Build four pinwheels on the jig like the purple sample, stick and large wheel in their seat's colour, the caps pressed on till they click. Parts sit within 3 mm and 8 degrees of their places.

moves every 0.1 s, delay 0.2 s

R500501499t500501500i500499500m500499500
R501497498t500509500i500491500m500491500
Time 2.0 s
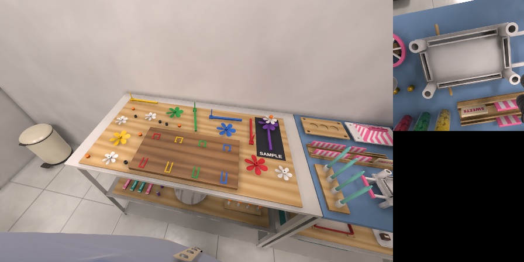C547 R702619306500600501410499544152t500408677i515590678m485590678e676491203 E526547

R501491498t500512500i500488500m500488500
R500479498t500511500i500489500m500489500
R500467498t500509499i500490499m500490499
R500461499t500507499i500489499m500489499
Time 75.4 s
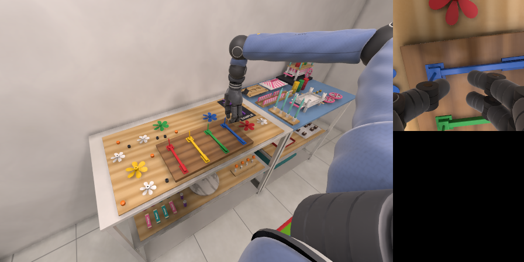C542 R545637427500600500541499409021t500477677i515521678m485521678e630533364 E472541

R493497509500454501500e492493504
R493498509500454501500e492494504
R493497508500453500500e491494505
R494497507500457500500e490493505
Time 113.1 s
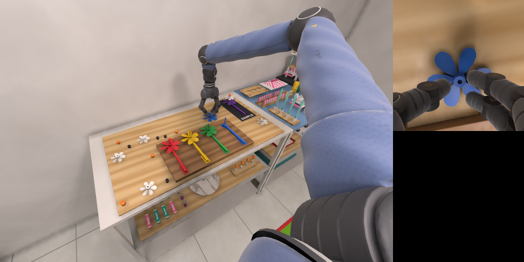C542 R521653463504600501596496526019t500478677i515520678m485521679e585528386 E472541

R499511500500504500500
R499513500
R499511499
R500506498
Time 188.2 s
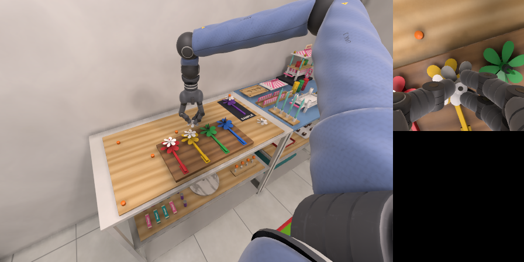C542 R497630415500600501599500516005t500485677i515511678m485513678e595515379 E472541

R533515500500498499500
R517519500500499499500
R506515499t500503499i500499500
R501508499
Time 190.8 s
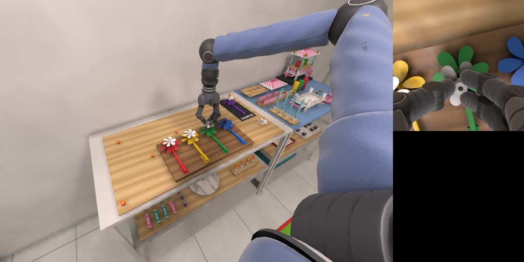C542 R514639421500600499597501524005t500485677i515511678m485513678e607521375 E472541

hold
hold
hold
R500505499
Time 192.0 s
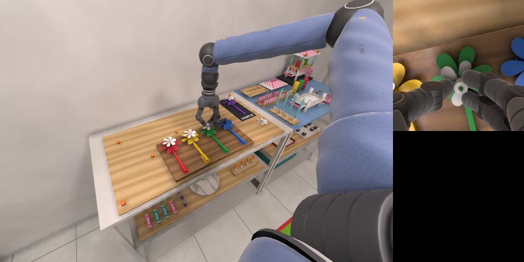C542 R514642421499600499597501524009t500482677i515513678m485515678e607523376 E472541

R500499498
R500492498i500502500
R500485499500499500500t500497500i500504500m500503500
R499482499e501490497
R499485499501498500500
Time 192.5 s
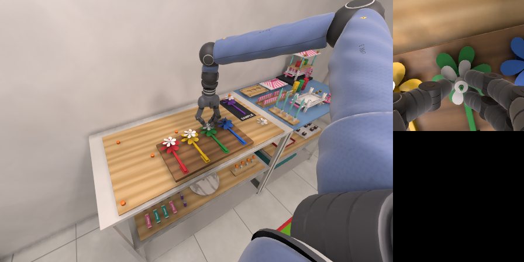C542 R514641421499600499597501524015t500480677i515517678m485518678e607523376 E472541

R499491498
hold
hold
hold
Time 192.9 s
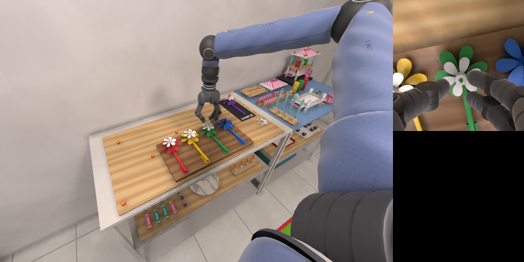C542 R514635421499600500597501526021t500477677i515521678m485521678e608520375 E472541

R501491500
R506483501
R522483506500501499500
R540491512500503499500
R554503517500503499500e531509485
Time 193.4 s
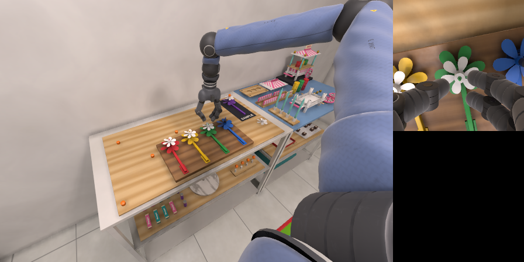C542 R515632422499600500597501526021t500477677i515521678m485521678e609518373 E472541

R561512519500503499500t500501500i500499500m500499500e533513484
R563517520500503499500e532516484
R563518520501504498500e530518485
R563518519501504498500e526517486
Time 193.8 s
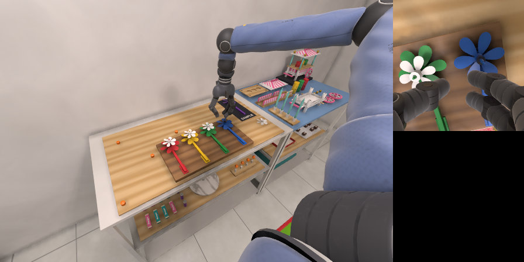C542 R536632429500600500598500522021t500477677i515521678m485521678e622522367 E472541

R563517519501503498500e524516486
R563518520501503498500e522518487
R563518520501503498500e518516489
R563518520501503498500e515512490
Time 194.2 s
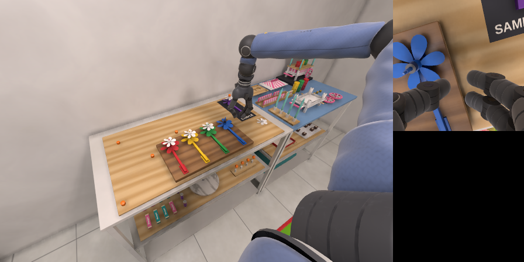C542 R563639437501600500599499517019t500478677i515520678m485520678e634529360 E472541

R561517520501503498500
R554516517501503498500
R544515514501503498500
R528512509
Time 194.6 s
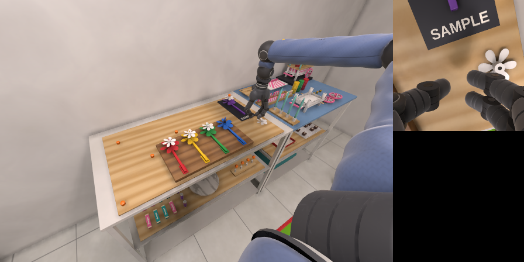C542 R590647446503600500599497512019t500478677i515520678m485520678e641535355 E472541

R514509504
R504504501
hold
hold
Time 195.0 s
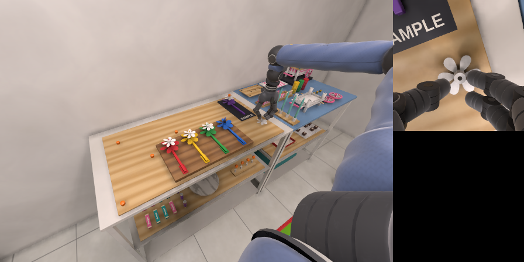C542 R604653450504600500599496510019t500478677i515520678m485520678e642538354 E472541

R497505500500503500500
R496511502500506500500
R496513502500505500500
R498511500
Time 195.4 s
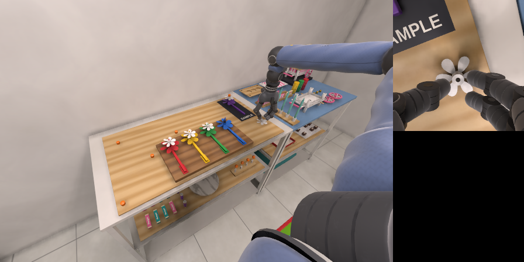C542 R604654451504600500600496508019t500478677i515520678m485520678e642539355 E472541

R499506498
R500502498
hold
Rt500504500i500496500m500496500
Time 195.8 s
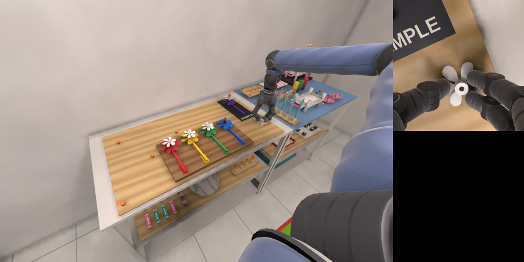C542 R603658451504600500600496504019t500478677i515519678m485520678e641540356 E472541

Rt500505500i500495500m500495500
Rt500505500m500495500
Rt500505500i500495500m500499500
Rt500505500i500495500m500501500
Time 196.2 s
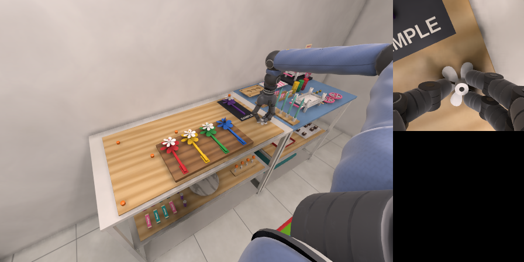C542 R603658452504600500600496504013t500481677i515517678m485517678e641540356 E472541

Rt500501500i500495500
Ri500495500
Rt500501500i500498500m500499500
Rt500505498i500498499m500497499
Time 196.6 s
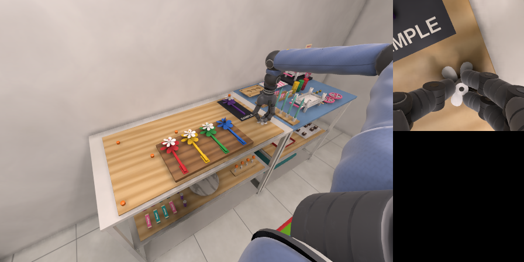C542 R603658452504600500600496504007t500485677i515512678m485517678e641540356 E472541

Rt500506498m500496499
hold
Ri500497499
hold
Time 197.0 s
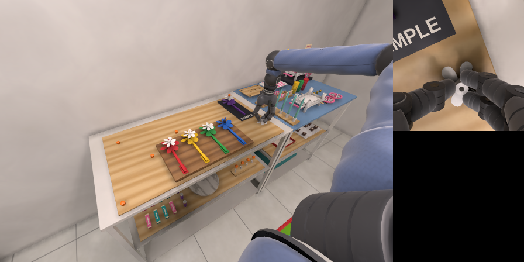C542 R603658452504600500600496504006t500485677i515511678m485516678e641540356 E472541

hold
R498496497
R493491496
R479484491500498500500
R464480485500497500500
R451477480500496501500
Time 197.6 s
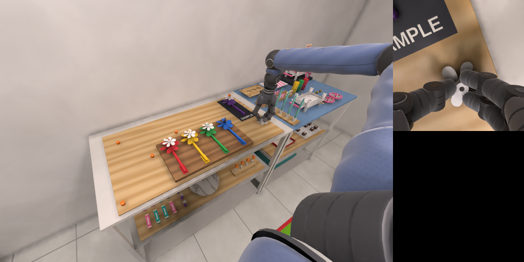C542 R602657451504600500600496504005t500486677i515511678m485516678e641539356 E472541

R444475478500496502500
R441474477500495502500e487485508
R440475477499495502500
R440474477499495502500
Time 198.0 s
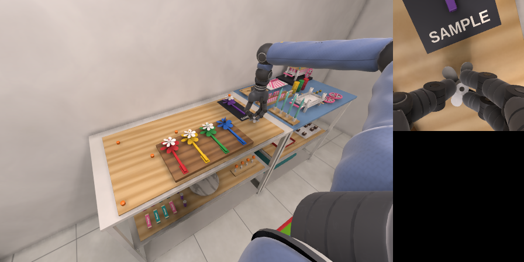C542 R583647444503600501600497509005t500486677i515511678m485516678e640537356 E472541

R441476477499496502500
R446480479499496502500e478484513
R455487482499496501500
R469496488
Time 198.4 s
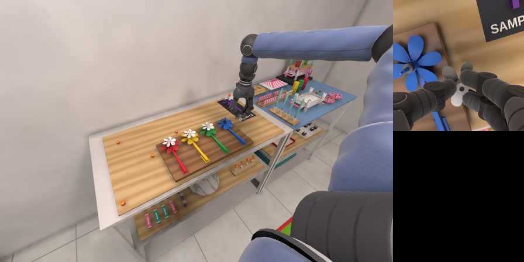C542 R558636435501600501599499516005t500486677i515511678m485516678e633530361 E472541

R483503493499499501500
R494505496
hold
R499500498500500501500
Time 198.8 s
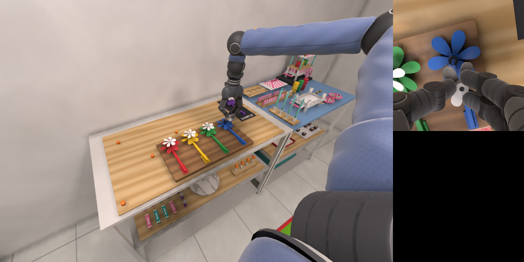C542 R545634430501600501598499520005t500486677i515511678m485516678e627526365 E472541

R499499499
R499500500
R495500506500499500500
R491500512500497500500
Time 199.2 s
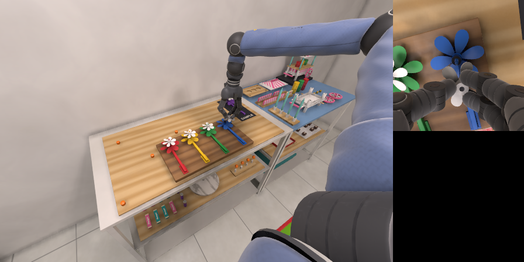C542 R544635430499600500598501520005t500486677i515511678m485516678e627526365 E472541

R490500514500497500500
R491501511501498500500
R495503505501499500500
R498505500
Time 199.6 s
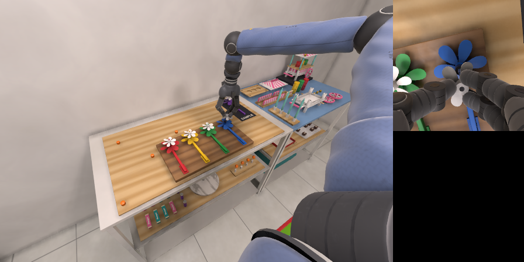C542 R541635434499600499597501523005t500486677i515511678m485516678e623526367 E472541

R500509499
R500511499
R500508499
hold
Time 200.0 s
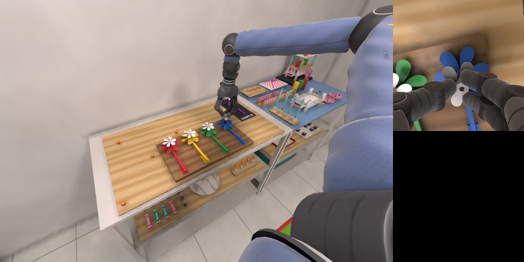C542 R540637436499600500597501524005t500486677i515511678m485516678e621526369 E472541

hold
R500499498
R500496498
hold
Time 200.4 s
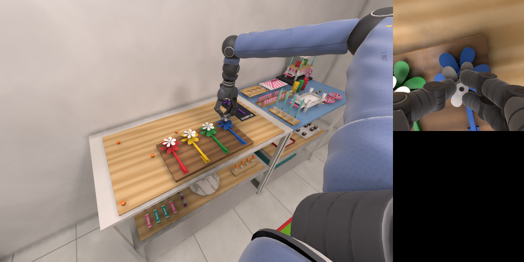C542 R540639436499600500597501524005t500486677i515511678m485516678e621527369 E472541

hold
R499502498
R499505499
R500505499
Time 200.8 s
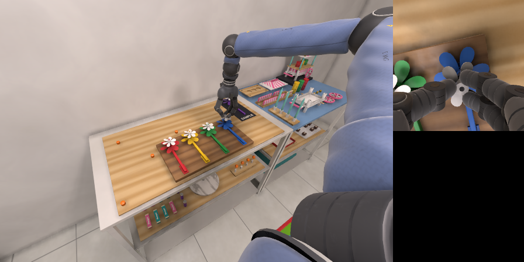C542 R540638436499600500597501524005t500486677i515511678m485516678e621527369 E472541

hold
hold
R500499499e499498500
R500497498e498496500
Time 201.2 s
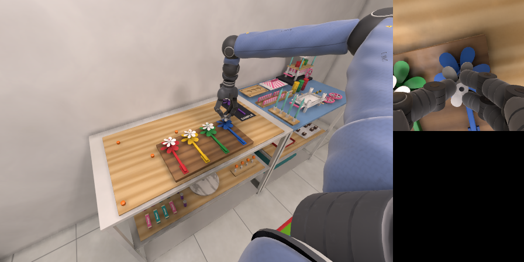C542 R540638436499600500597501524005t500486677i515511678m485516678e621527369 E472541

R500496498
R500498498
R500502499
R500506499
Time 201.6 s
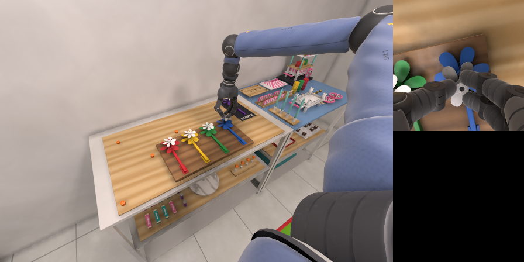C542 R540637436499600500597501524005t500486677i515511678m485516678e621526369 E472541

hold
hold
hold
hold
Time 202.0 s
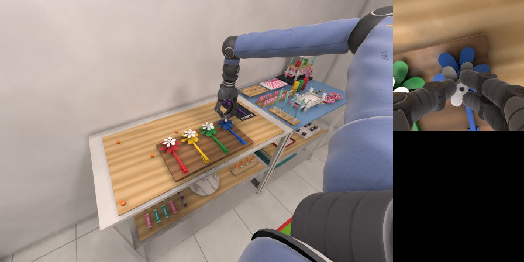C542 R540639436499600500597501524005t500486677i515511678m485516678e621526369 E472541

R500506499
R500510499t500503499m500497499
R499509498t500501500i500499500m500499500
R499503498t500499500i500501500m500501500
Rt500498500i500502500m500502500
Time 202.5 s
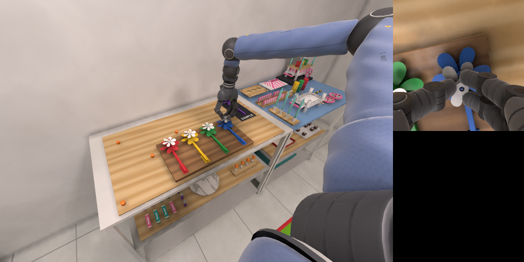C542 R540641436499600500597501524005t500486677i515511678m485516678e621527369 E472541

Rt500497500i500504500m500504500
Rt500496500i500504500m500504500
Rm500503500
Ri500504500m500499500
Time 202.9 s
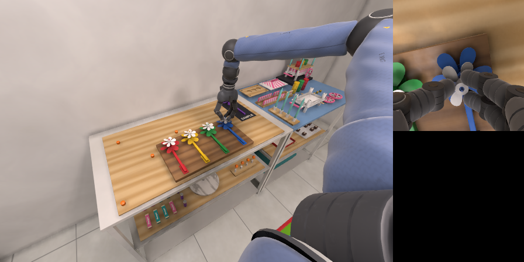C542 R540642436499600500597501524009t500484677i515512678m485518678e621528369 E472541

R500498499
R500492499
R500485499500499500500t500497500i500504500m500501500
R500483498m500502500
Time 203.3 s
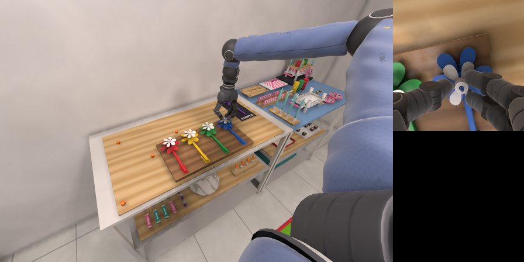C542 R540642436499600500597501524015t500481677i515517678m485520678e621528369 E472541

R500485498500499500500
R500491499
R499496499500499500500
hold
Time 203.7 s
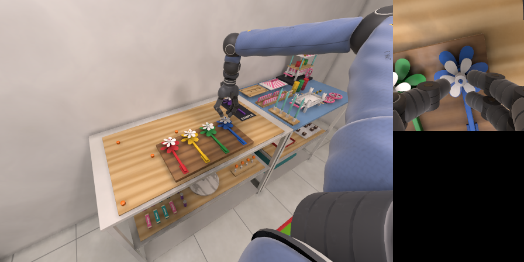C542 R540636436499600500597501525020t500478677i515520678m485520678e622526368 E472541

hold
R497498496
R493496492
R482497482e493495503
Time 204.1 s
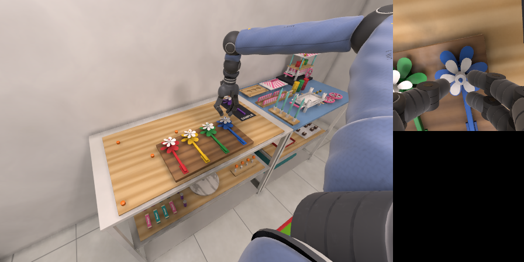C542 R540635436499600500597501526020t500478677i515521678m485521678e622526368 E472541

R471501470e490495505
R461504460e487497507
R456507454e483498509
R453507452
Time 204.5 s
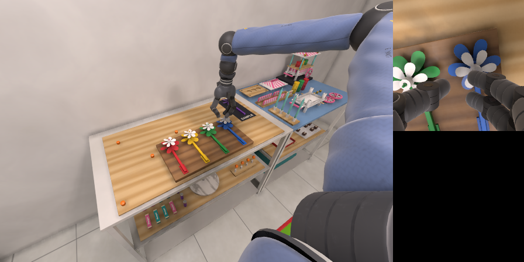C542 R533634429499600500597501526021t500478677i515521678m485521678e620524369 E472541

R453507452
R452507452e471497514
R453508452e468495514
R452507452e466495514
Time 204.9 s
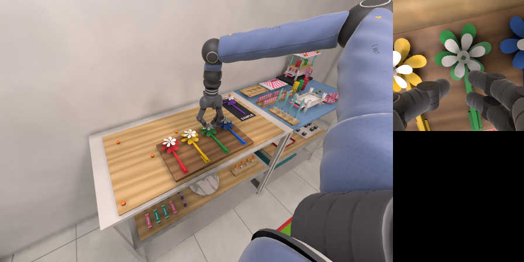C542 R514637410500600501597500526021t500478677i515521678m485521678e611522374 E472541

R452508452e462498515
R452508452e458498515
R452507452e455498514
R453508451e451499513
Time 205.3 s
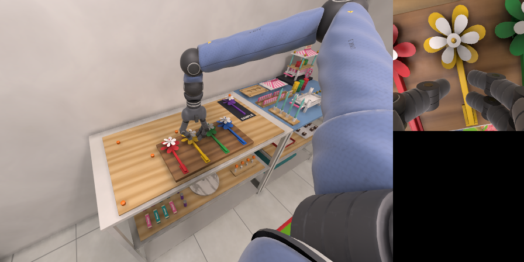C542 R494640390500600500597500526021t500478677i515521678m485521678e595520380 E472541

R452507452e448500512
R452508452e446501511
R452507452500500501500e443502508
R453508452e442503506
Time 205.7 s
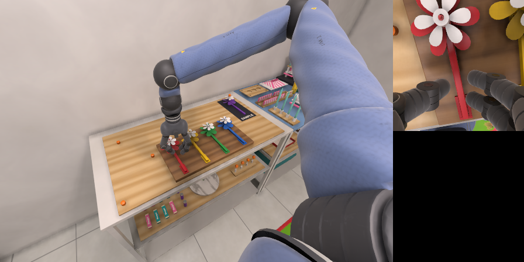C542 R474643370500600500597500526021t500478677i515521678m485521678e572518387 E472541

R453508452e440504503
R453507452e437503499
R452508452e436504496
R453508452500499501500e437506493
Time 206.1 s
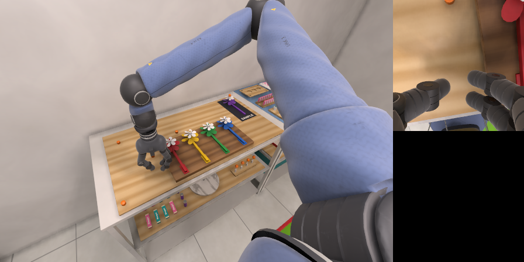C542 R454646351499600500597500525021t500478677i515521678m485521678e545519389 E472541

R455508453e439508490
R461508459e449508490
R468508468e461507491
R480507479
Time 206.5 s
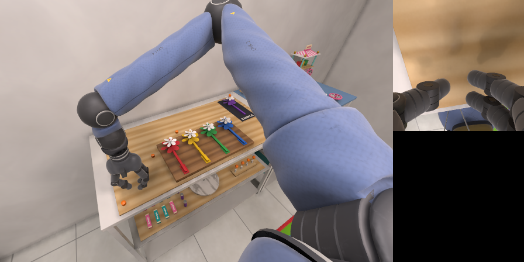C542 R434650331499600500596501526021t500478677i515521678m485521678e516521386 E472541

R490507489
R497505496
hold
hold
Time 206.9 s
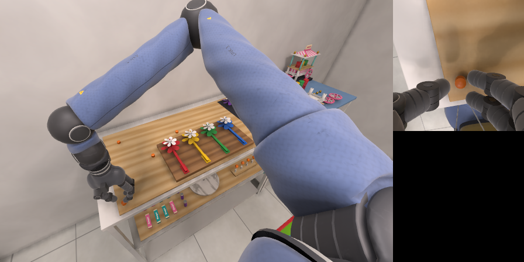C542 R425652322499600500596501526021t500478677i515521678m485521678e502524383 E472541

hold
hold
hold
R500501499
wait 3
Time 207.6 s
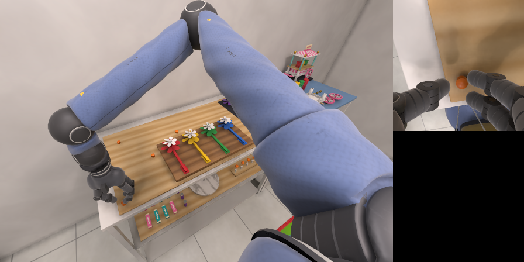C542 R424653322499600500596501526021t500478677i515521678m485521678e502524383 E472541

R501508497
R503514496
R502517497
R500514498
R500509498
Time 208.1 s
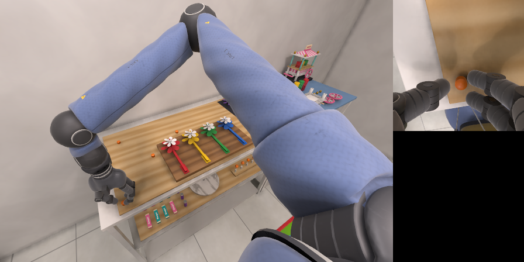C542 R425656321499600500596501526021t500478677i515521678m485521678e501527384 E472541

hold
hold
R500501499
R500500499t500505500i500496500m500496500
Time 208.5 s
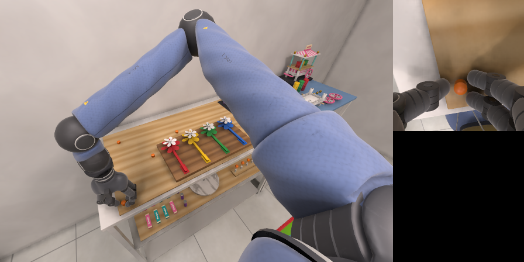C542 R425659321499600500596501526021t500478677i515521678m485521678e501529384 E472541

Rt500506500i500495500m500495500
Ri500495500m500495500
Rt500506500i500494500m500495500
Rt500506500i500495500m500495500
Rt500501500i500494500m500499500
